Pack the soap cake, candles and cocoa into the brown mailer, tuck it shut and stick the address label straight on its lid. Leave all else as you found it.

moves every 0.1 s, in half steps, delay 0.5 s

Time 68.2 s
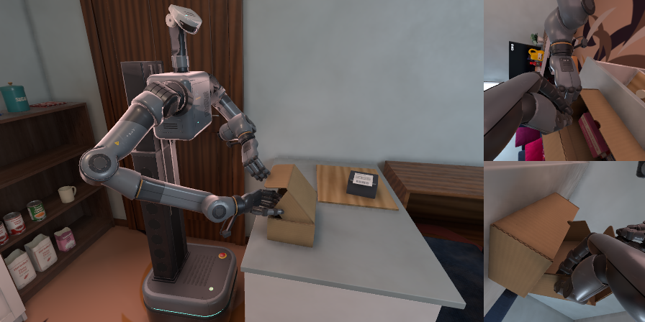C522 R530619434596512477524500597002t517532623i524550623m506551625r487554619e400570415 L516603466557581486524500597000t517457623i524445624m506449625r487451620e506588580

hold
R500500500i500501500r500501501
R488500503
R471500507
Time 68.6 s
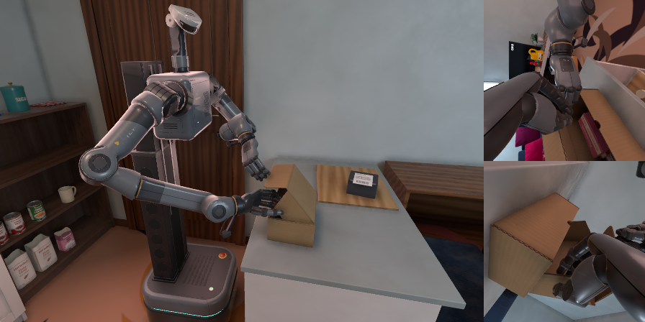C522 R530619434596512477523500597016t517527623i525559624m506560624r486562620e400570415 L516603466557581486524500597000t517457623i524445624m506449625r487451620e506588580

R453498509
R440496511m500499500r500498500
R441492501503498505500t500504500i500496500m500495500r501494500
R452486486507496510500e481434479
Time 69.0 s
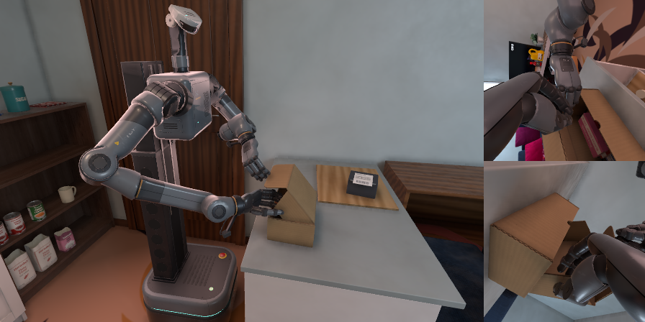C522 R530619435596512477523500597018t517529623i525563625m506564624r486564621e400570415 L516603466557581486524500597000t517457623i524445624m506449625r487451620e506588580

R470486470510494515500t500504500i500496500m500495500r501494500
R488488457512492521500t500503500i500496500m500495500r501494500
R510492447515492526500t500503500i500496500m500495500r501494500
R532498443517492529500t500503500i500496500m500495500r500495499
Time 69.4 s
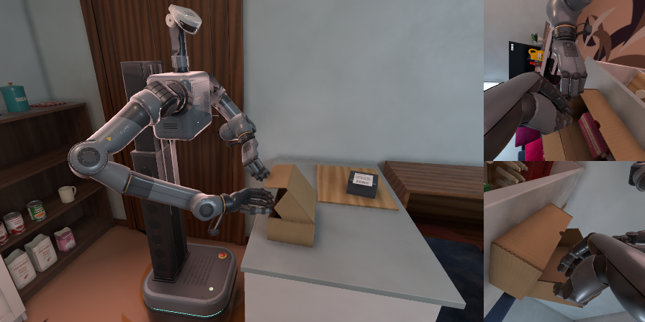C522 R519618437596513477523500597017t517530623i525564624m506564624r486564621e393566418 L516603467557581486524500597000t517457623i524445624m506449625r487451620e506588580

R553498443518492531500t500504500i500496500m500495500
R567492446517494532500t500504500i500496500
R578482451517494532500t500504500i500496500r500499500e598464466
R582476457517494532500t500504500e584494478
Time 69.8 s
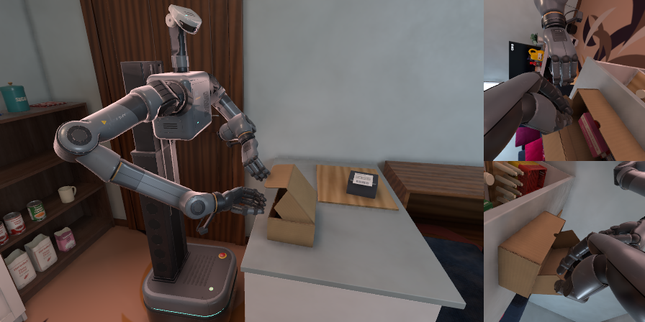C522 R514616430595528484518495598007t517534623i525558624m506557625r487556621e393550411 L516603467557581486524500597000t517457623i524445624m506449625r487451620e506588580

R584478468517494532500t500503499i500498499m500499499e573520487 Le498500501
R586482481517494532500t501513495i499492497m500496498e578532491
R587488500518494534500t503522490i499487494m500494496e586536495
R586496517516494535500t502513495i499492497m500496498
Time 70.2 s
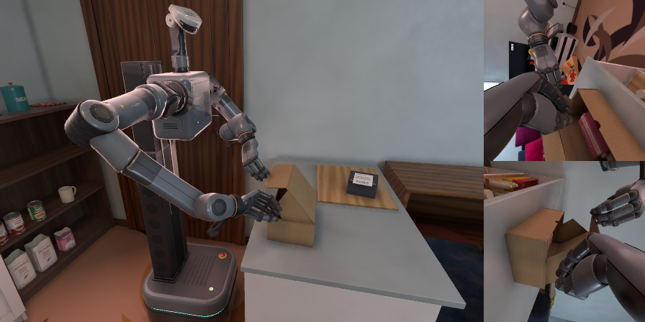C522 R526615419586550494515486598000t517539623i524554625m506551625r487552621e412536399 L516603466557581486524500597000t517457623i524445624m506449625r487451620e506588580

R583504538513494534500t501503499i500497499m500499500
R582510558514494532500t501499500i500499500m500500501
R575516573514496532500 L501500502
R566522581511496531500
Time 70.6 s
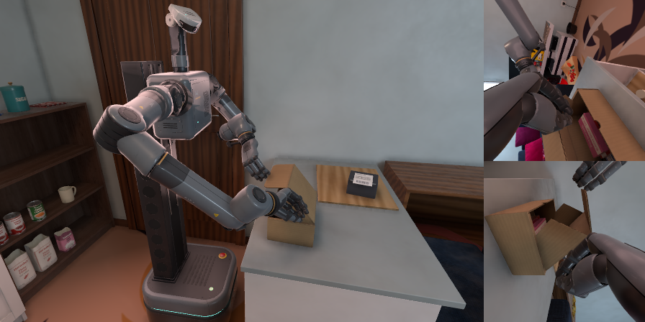C522 R543611413572569505515477596000t517542623i524552624m506550624r487551621e429539396 L516603466557581486524500597000t517457623i524445624m506449625r487451620e505588580

R554530584509496528500
R542538585509496525500m500500499
R527540566509496521500
R513540542506498513500 L502502499
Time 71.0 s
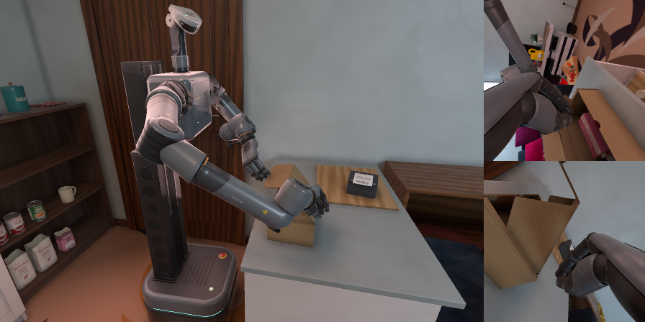C522 R559614422552584517517471594000t517541623i524552625m506550625r487551621e451547398 L516603466557581486524500597000t517457623i524445624m506449625r487451620e505588579

R502536521502500506500 L506508501499504498500
R494530509 L509518503499512496500
R494520502t500503500i500498499 L512528504496512491500
L514536500496506486500
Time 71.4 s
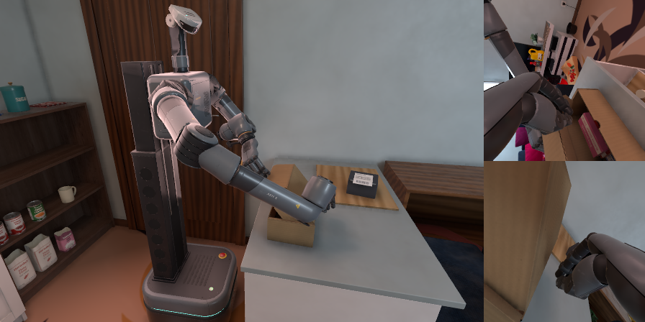C522 R569621440533591525521467592000t517540623i524552625m506550624r487551621e470553406 L516603467557581486524500597000t517457623i524445624m506449625r487450620e505588580

R500502500 L516538499497502488500
L521536496497500492500
L521530496
Rm500499500 L520522494
